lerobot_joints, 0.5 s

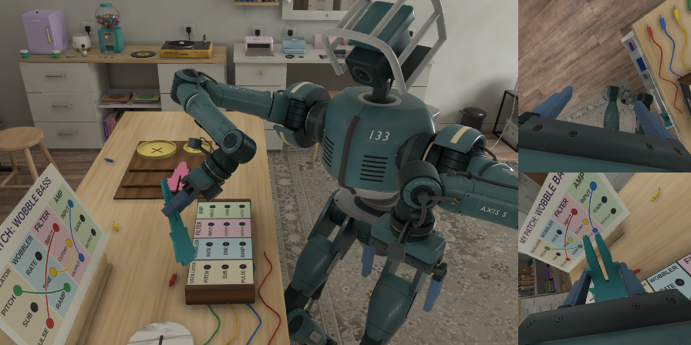R joints 110 42 -106 121 -121 98 149, 495 -225 222, 60 -41 -69, -79 -41 -44, 52. L joints 109 64 -90 118 106 -101 56, 377 268 234, 0 0 -100, 0 -100 0, 110. Torso joints 295. Base. Camera 979 487 787, -64 -59 -49, -69 73 2
{"right_j1.pos": 110.5, "right_j2.pos": 42.1, "right_j3.pos": -106.0, "right_j4.pos": 121.3, "right_j5.pos": -121.4, "right_j6.pos": 97.9, "right_j7.pos": 148.7, "right_grip.pos": 47, "left_j1.pos": 109.0, "left_j2.pos": 64.0, "left_j3.pos": -90.1, "left_j4.pos": 118.1, "left_j5.pos": 105.5, "left_j6.pos": -101.0, "left_j7.pos": 55.6, "left_grip.pos": 100, "t1.pos": 295.2, "forward.pos": 0.0, "left.pos": 0.0, "turn_left.pos": 0.0}

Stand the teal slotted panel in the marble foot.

{"right_j1.pos": 107.2, "right_j2.pos": 16.3, "right_j3.pos": -111.7, "right_j4.pos": 95.5, "right_j5.pos": -124.9, "right_j6.pos": 99.7, "right_j7.pos": 133.6, "right_grip.pos": 38, "left_j1.pos": 109.0, "left_j2.pos": 64.0, "left_j3.pos": -90.1, "left_j4.pos": 118.1, "left_j5.pos": 105.5, "left_j6.pos": -100.9, "left_j7.pos": 55.6, "left_grip.pos": 100, "t1.pos": 295.3, "forward.pos": -0.1, "left.pos": -0.1, "turn_left.pos": 0.0}
